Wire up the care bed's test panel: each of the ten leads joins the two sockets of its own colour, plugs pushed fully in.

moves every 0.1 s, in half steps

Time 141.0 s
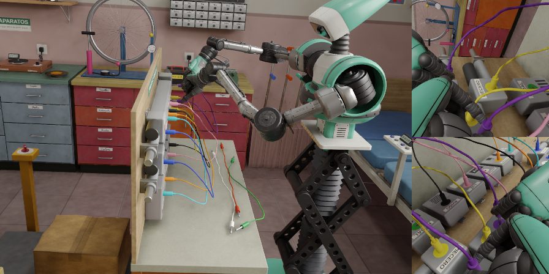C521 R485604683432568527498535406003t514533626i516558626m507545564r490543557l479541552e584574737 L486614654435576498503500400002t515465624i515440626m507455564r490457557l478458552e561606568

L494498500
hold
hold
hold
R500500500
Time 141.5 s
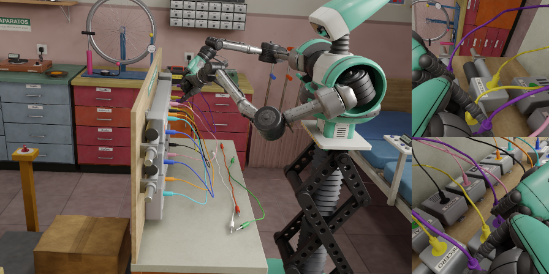C521 R484604683431568527498535406003t514533626i516558626m507545564r490543557l479541552e583574736 L485614654435576498503500400002t515465624i515440626m507455564r490457557l478458552e561606568

R498500500t502515496i502487496r500499501l500500501 Lt501491498i502510497m500500501
R490500500t503520493i503481493 L490500500t501486495i503516494
R480500499t503523491i504478491m500500499r499500500 L480500499t501482494i503519493
R474500499t503523492i504477491l500501499 L474498497m500500499r500500499
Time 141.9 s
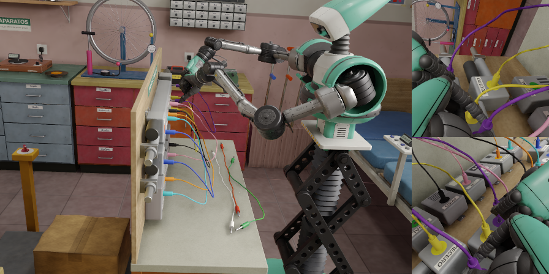C521 R482604683432568527498535406002t514534625i516558627m507545564r490542558l478541552e582574736 L484614654435576498503500400002t515465624i516441625m507455564r490457557l478458552e560605569

R472500499t503526490i505473489r500501499 L470500495t501480493i503520492l500500499e490478500
R470500499t503530488i505470486m500500499r500501499 L470502497t502476490i504524489e488476496
R468502501t503534485i505467483 L468502495t502472488i505527487e488476498
R466506501t503537482i506464480r500500499 L464506493t501468485i506530485
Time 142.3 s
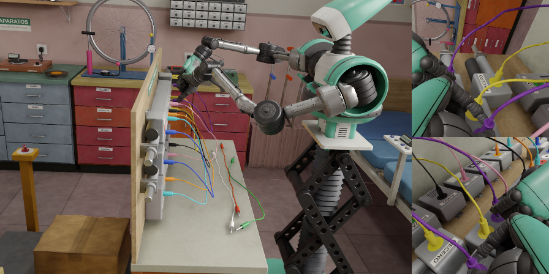C521 R479604683432568526498534406002t515534625i517557627m507545563r490543557l478542551e578575733 L481613654435576498503500400001t518465624i519441625m507455563r490457556l478458551e559601569

R468504501t504541479i507461477 L466506495t500465483i504533482m500499499
R476504503t505542478i508460476 L474506495t501462480i506536479
Rt505542478
hold
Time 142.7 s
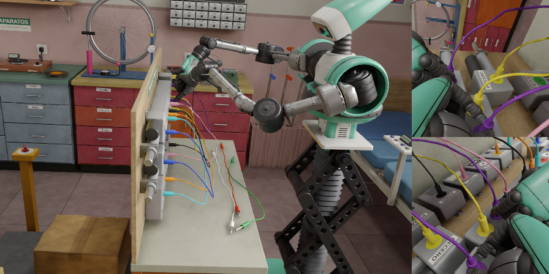C521 R477604683432568526498534406002t515535625i517557626m507545563r490543556l478542551e577575732 L479613654435576499502500400001t518464624i516442625m507455562r490457556l478458551e558600570

Lt501463480
hold
hold
hold
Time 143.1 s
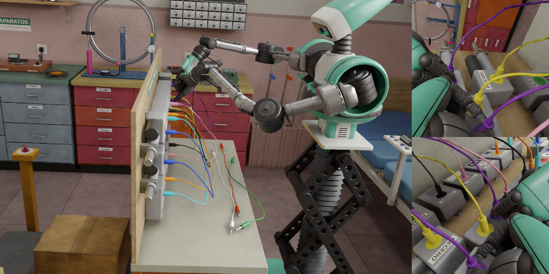C521 R477604683432568526498534406002t516535625i517557626m507545563r490543556l478542551e577575732 L479613654435576499502500400001t518464624i516442625m507455562r490457556l478458551e558600569

hold
hold
hold
Rt504540480i507462477 Lt500465483i506534481
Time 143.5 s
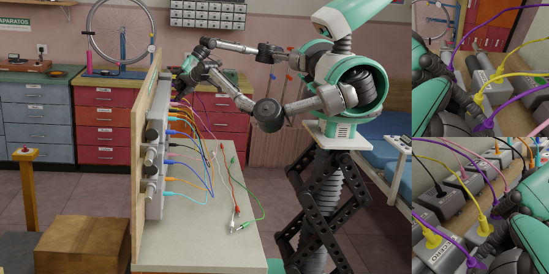C521 R477604683432568526498534406002t516535625i517557626m507545563r490543556l478542551e577575732 L479613654435576499502500400001t518464624i516442625m507455562r490457556l478458551e558600569

R484506502t502521493i503480492 L484504494t500482493i503518493
R490506502t500499500i500501500 L488504494t500501500i499500500
R494506502 L490506496i499499500
R500504502t499499500i498501500 L496504496t499502500i499499500
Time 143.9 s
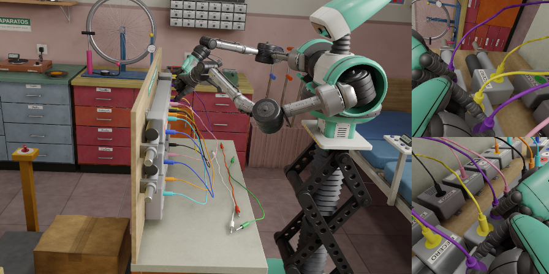C521 R477604683431568526498534406005t516532626i517559627m507545563r490543556l478542551e578575733 L478613654435576499503500400004t518465624i516439626m507455562r490457556l478458551e558600569

R518490499t500499499i499501499 L518492499t500502500i500500499
R540476493500502500500t500498499i499503499 L540476497t500503500i500499499
R562470492500506502500t500494499i499508498m500501503r500500503l500500502 L562472496500496500500t499509500i500493499m500500502r500502504l500501501
R574478494498512502500t500492499i499510499m500500505r500500504l501498505 L574480490498490500500t498508500i499492500m500503505r500501503l501502505
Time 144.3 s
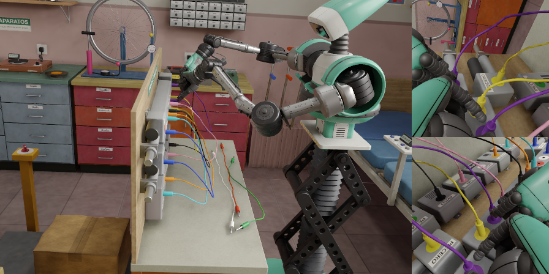C521 R483601682432568528496534406009t515530625i516562626m507545564r490543557l478542551e582574736 L485610653435576498504500400009t517469624i516436625m507455563r490458557l478459551e559602566

R584494499496522502500t500495500i499507500m500497506r500499504l501497505 L585500483498484500500i499496500m500502508r500503504l501501504
R590510503494530504500m500498506r500498506l501498505 L593518477498478500500m500500506r500501505l501502504
R592520503494534506500m500501504r500497504l500500503 L595528467498472500500t499500500m500499506l501502503
R586526503494534506500t500501500i500499500m499501504r500498503l500500502 L593532457496470500500t499500500m500500502r500500504
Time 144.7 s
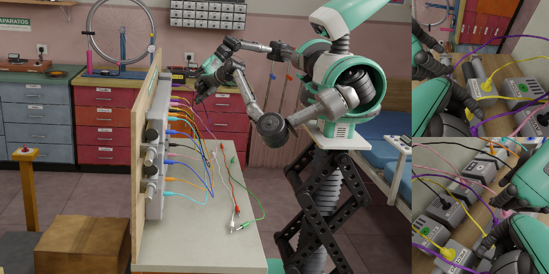C521 R502602683436566538477531408017t515524625i515569626m507543571r490541563l479539558e596573743 L503612648436576488518499402016t516475624i515431625m507456571r490460563l479461557e563610559

R576536502494532504500r500500502l500500502 L582540444496470500500m499500502l500500502
R562544502492530504500r500500502 L568548436498470500500m499500502r500500502
R544552499492528504500m500500501 L552552425498468500500
R532560501494526504500 L540556419498470500500l500499501
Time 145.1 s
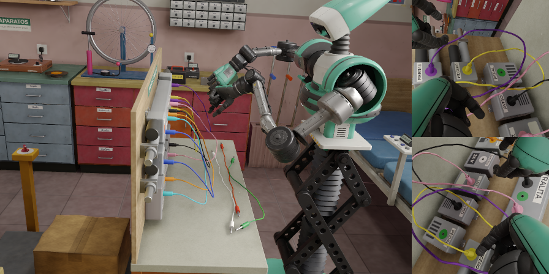C521 R515611683443566548456525414016t515525625i515569626m506544573r490540566l478539560e605573746 L518621634440575474539499408016t515475624i515432625m506456574r490460566l479461559e571619550

R522562501494524504500m500500501 L530558415498470500500m500500501
R518564501494524504500 L527560413498470500500
R518564501494524504500 L527558413498470500500
R518564501494522504500 L527558413498472500500
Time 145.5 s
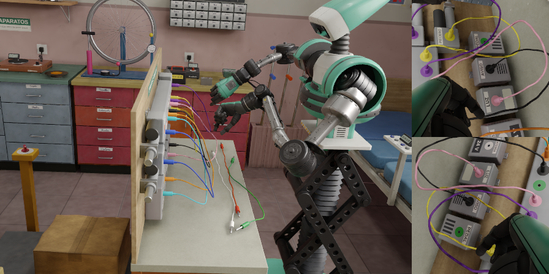C521 R520624684450567555441520422016t515525625i515569626m506543574r490540566l478539560e605576745 L524633616447575461557498418015t515475624i515432625m506457574r490460566l479461559e582624538

R516564500494522504500 L525556413498472502500
R516564500496524504500e478520493 L524558415498472502500
R516564500496524506500 L524558415498472500500
R516562500494522506500 L525558413498472500500
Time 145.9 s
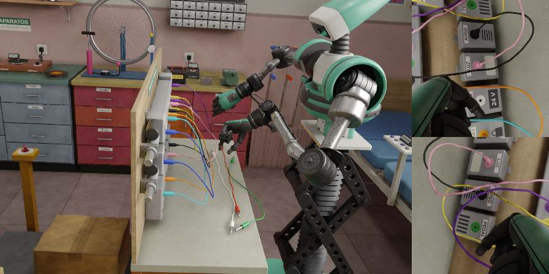C521 R523637684457567560428515432016t515525625i515569626m506543574r490540566l478539560e601580744 L530645598455574451572498431015t515475624i515432625m506457574r490460566l479461559e594625526

R518564501494522504500 L525556413498470500500e549486449
R518564503494522504500 L525556413498470502500e547482453
R516564502494522504500 L523556413500472502500e547482457
R514566500494524504500 L521558413500472500500e545484461
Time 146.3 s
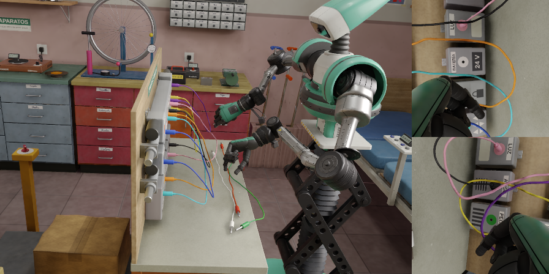C521 R527651685464569563418509443016t515525625i515569626m506543574r490540566l478539560e597586741 L535657579465574442585499447015t515475624i515432625m506457574r490460566l479461559e605622515

R508564498496524506500 L516556414498472500500e537482467
R504564500496526506500 L512554414498472502500
R498564500494526504500 L506550418498472502500
R494562498494526502500 L500548422500474502500
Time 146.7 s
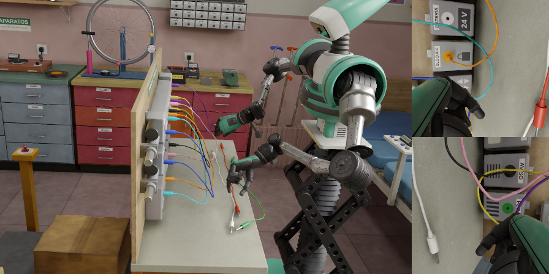C521 R528665685474571566409504459016t515525625i515569626m506543574r490540566l478539560e592596736 L538669561477574436594499466015t515475624i515432625m506457574r490460566l479461559e612618509

R486562498494526504500 L494546426500474502500
R480562495496526504500e469540463 L490544426500474500500
R482552495496522502500 L490538440498478500500
R486536498496518502500 L491526456498484502500
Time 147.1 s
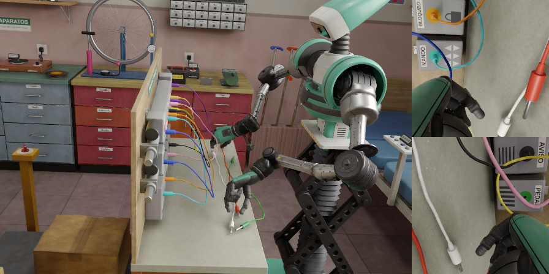C521 R525677684484572567403501476016t515525625i515569626m506543574r490540566l478539560e586604729 L537678546489573433599500483015t515475624i515432625m506457574r490460566l479461559e614617508

R494520498 L497514478
R498506500 L500504492500498500500
hold
hold
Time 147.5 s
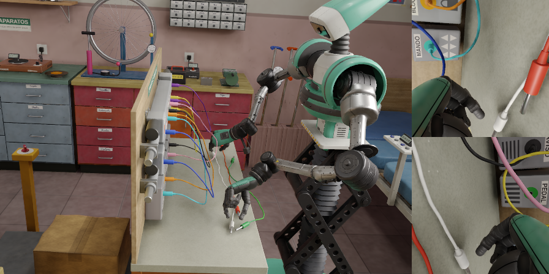C521 R524680684487573567402500480016t515525625i515569626m506543574r490540566l478539560e585606727 L536680543491573432599500486015t515475624i515432625m506457574r490460566l479461559e614617508

hold
hold
hold
L500498502
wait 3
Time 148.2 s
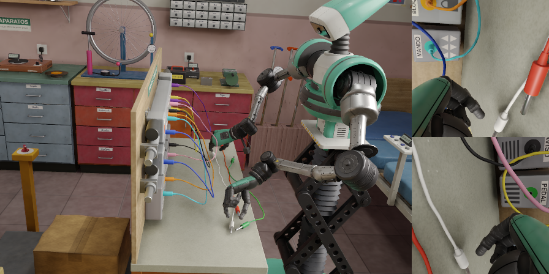C521 R524680684486573567402500480016t515525625i515569626m506543574r490540566l478539560e585606727 L536680544491573432599500486015t515475624i515432625m506457574r490460566l479461559e614617508

R492516498500504500500 L492518502500496500500
R486530494500506500500t500503500i500497500 L486536504500494500500t500497500i500501500
R486536494t500505500i500494500 L488540502t500495500i500503500
R494530498500502500500t500505500 L494532500t500495500
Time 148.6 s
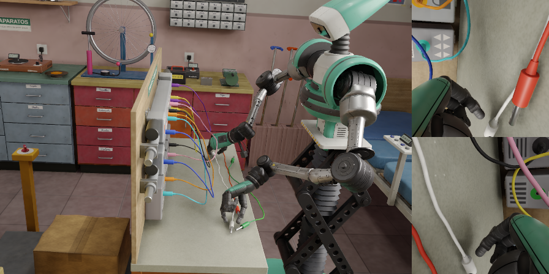C521 R522685683488573567401500483013t516528625i515566626m506544574r490540566l478539560e584609724 L534685544493573432599500489013t515472624i515432625m506457574r490460566l479461559e613621511

R500518500t499505500i500494500 L500518500t500495500i500504500
Rt499504500i500494500 L502506500t500496500i500504500
Rt500505500i501493500 Lt501495500
Rt500505500i501492499 Lt501495500i501505500
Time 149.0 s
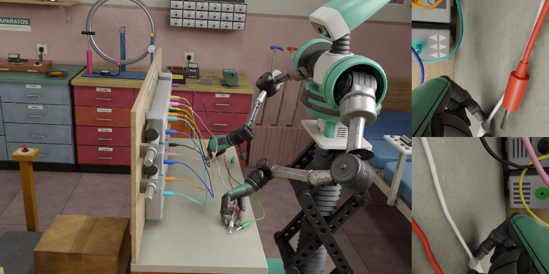C521 R522686683488573567401500483005t515533625i515562627m506544574r490540566l478539560e584610723 L534687544492573432599500489007t514468625i515434626m506457574r490460566l479461559e613621512

Rt500505500i501491499 L500502500t501495500i501506500
R502502502t500503499i501493498 Lt501495500i501506500
Rt501508497i502489496m500500498r500500498l501500498 L502502498t501495500i501507500
Rt502512495i503485494m500500497r500500497 Lt501498499i501505499
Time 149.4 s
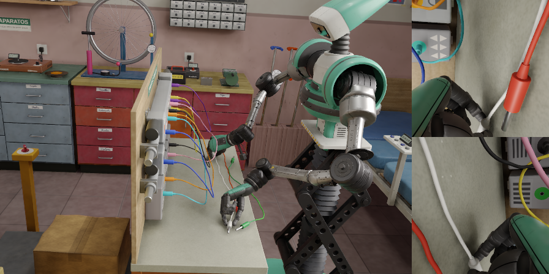C521 R522686683488573567401500483003t514534625i515559626m506544574r490540566l479539559e584610723 L534687544492573432599500489002t515464625i515437627m506457574r490460566l479461559e613621512

R502500500t502513496l501500497 Lt501494497i501509497m500500499r500500499l500500499
Rm500500497r500500497 Lt501490496i502513495m500500497r500500497l501500497
Rt502514496i503485495m500500497r500500497l500500498 Lt502486495i503515495
R502498500t502516495i502483494m500500497r500500497l500500498 L504498500t502485495i503516495m500500497r500500497
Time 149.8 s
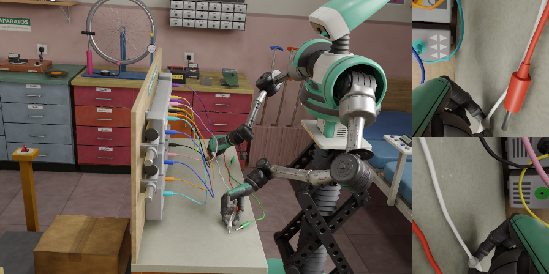C521 R522686684488573567401500483002t515534624i516559626m506544570r490540562l479539556e584610723 L534687544492573432599500489001t515463624i515438626m506456572r490460563l479461557e613621512

R502492500i502483494m500500497r500500497l500500498 L504494500i503516494m500500497r500500497l500500498
R508474498t502514496i502485495m500500497l501501498 L504484502m500500497l500500498
R514454496t501509497i501490497m500500497r500501497l500501498 L502470504t501489496i501511496m500500497r500500497l500499498
R526442493502498496500t501508498i501492498m500500497l500501498e503474520 L504454510500504498500t500493498i500507498m500500497r500500497l501499498e492482486
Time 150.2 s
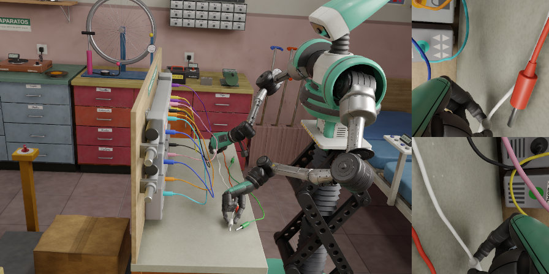C521 R524681683489573567401500483003t515534625i516559626m506544566r490540559l479540553e585608725 L534684545492573432599500489001t515463624i516439625m506456569r491460560l479460555e613620511

R540438489502494492500t501509497i501491497e503472522 L501440518498510496500m500500497l500499498
R561444480504486484500t502510497i502489496m500501498r499501499l500501499 L499426532496520492500m500500497r499499498
R577454470507480478500t502512496i502487495m500501498l500501499 L497416544494528488500t501492498l500499499
R573462454507476476500t502514495i503486495r500501499 L493410550494534488500
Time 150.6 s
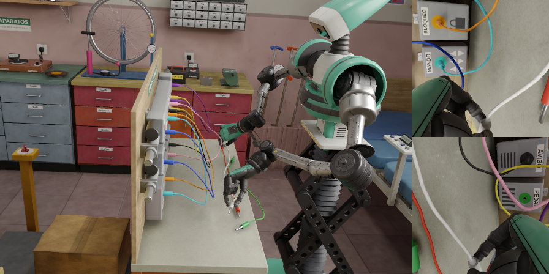C521 R535670679489572568404510474003t515534624i516558626m506545564r490541557l478541552e586603730 L534669551487572432597494476002t515464624i515438626m506456565r490459558l478459553e611616508

R560470438507472480500t502516495i503485495r500502499 L489414550494536490500m500499499r500498499
R540478417506468484500t502517494i503484494 L485420548494536492500t501491497i501509497m500499499
R525486403506468488500t501514495i501486495e455526449 L483424546496536494500t501492498i501508498
R513492394504466492500t501509497i500490497l500500499e450528437 L481430543496536494500
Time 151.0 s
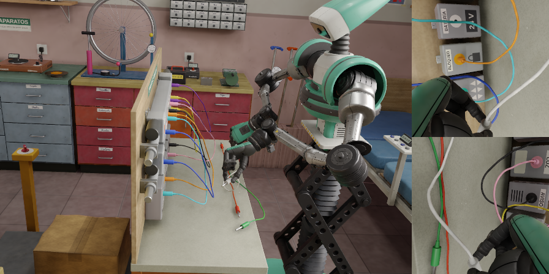C521 R545665663483571568414523455003t515535624i517559626m506545563r490543556l478542551e581607724 L531652561473570434587488452002t515464624i515438626m506455564r490458557l479459552e606613507

R503496392502466496500t501507498i500492497e454526433 L481434541496534494500
R501498392502466496500t501508498m500500501l501500500e458526429 L481436539498534496500t501490497i502510497l500500499
R499496392502466498500t501509498i501491497r500500501e460520427 L481436539498534496500t501489496i502512496m500500499r500499499
R499498392502466498500t501508498i501492498e462516427 L481438539498532496500t501487495i502514495
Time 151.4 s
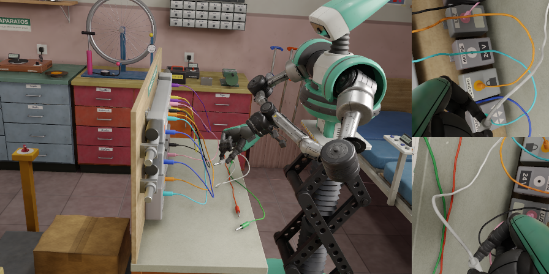C521 R544665640469570564428526436004t515534624i516559626m506545564r490543556l478542551e572612709 L527639569460570441572483432002t515463624i516438626m506455564r490457557l478459552e600609506

R499498392500464496500t501510497i501490497e468512427 L479436541498532496500t501486495i502515495
R499498392500464496500t502511496i502488496m500500499r500500499e472508427 L479436539498534496500t501484494i502516495m500500499
R497498394500466496500t501513496i502486496e474504429 L479436539498534496500
R491496402498464498500t502514496i503485495 L477438535498534496500
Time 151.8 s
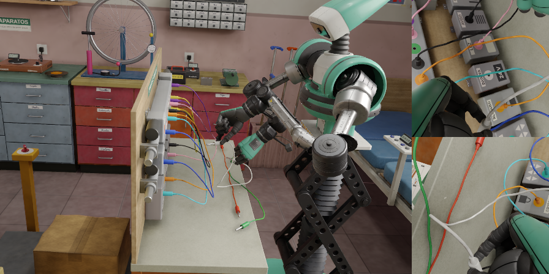C521 R543664617456570556446529421003t515534624i516559626m506545563r490543556l479542551e565614693 L522626578449570450553480418001t515463624i515439626m506455563r490457556l478459551e593606508

R481496411496462498500t502516495i503484494 L473444531498534496500i503516494
R464496431492464500500t502517494i503483493 L469452521496532496500
R449496453486464502500 L466462513498528496500
R435496478482466501500i502484494 L462474501498524496500
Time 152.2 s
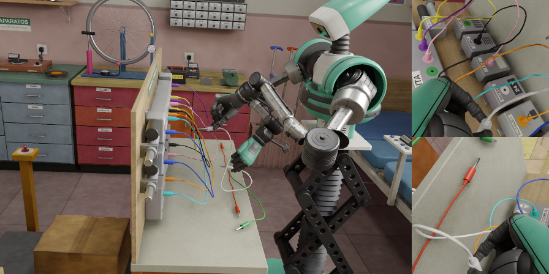C521 R536664601443572540469526408003t515534624i516558626m506545563r490543556l479542551e562611688 L515616583440570461532477408001t515463624i516439626m506455563r490457556l478459551e586602510

R424496498480468501500 L460484493498522496500
R414496513476468503500e500462568 L460492485498520498500
R409496523476470503500 L461498481500520498500
R405496523476472503500 L459500479500518498500
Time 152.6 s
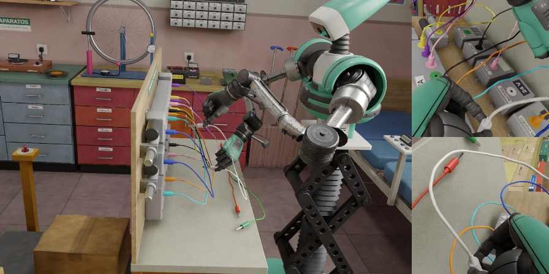C521 R519663601435575515490511401002t515535624i516559626m506545563r490543556l479542551e562604699 L507614581437571470517475405001t515463624i516439626m506455563r490457556l478459551e585600510

R403498517480476501500 L457500479500516498500t502486495i502514495
R404498505486482502500 L455500479498514498500t502487496i502513496
R408498493492492502500 L457500479498512498500t501492498i501508498
R424500484t501515495i503482493 L464500483500510498500t501493498i501507498m500500501
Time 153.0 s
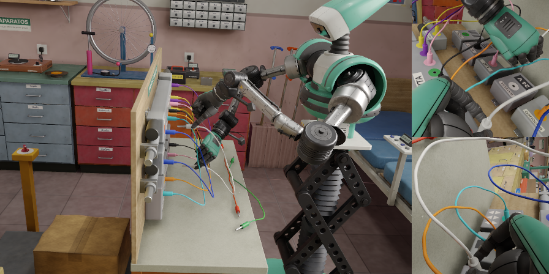C521 R500663602434575499503501400002t515535624i516559626m506545563r490543556l479542551e559598700 L498614577435572476507474404002t515463624i516439626m506455563r490457556l478459551e583599510

R444500484 L474500487500506500500
R470498491 L488498494500504500500r500500501
Rt501513496i503484495
Rt501509498i502489497
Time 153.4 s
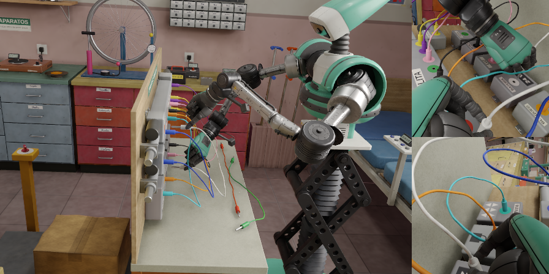C521 R492663599434575499503501400003t515534624i516558626m506545563r490543556l479542551e556596695 L494614576435573478503474403002t515463624i516438626m506455563r490457557l478459551e582598511

Rt501507498i502491497
R500500500500498500500t501508498i501490497m500500501 L500500500
R500500500r500500501l500500501
L500502498
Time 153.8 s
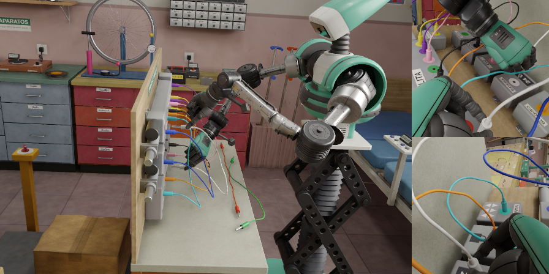C521 R492663599434575498504501400004t515533625i516558626m506545563r490543556l479542551e556595695 L494614576435573478503474404002t515463624i516438626m506455563r490457557l478459551e582598511

hold
hold
hold
hold
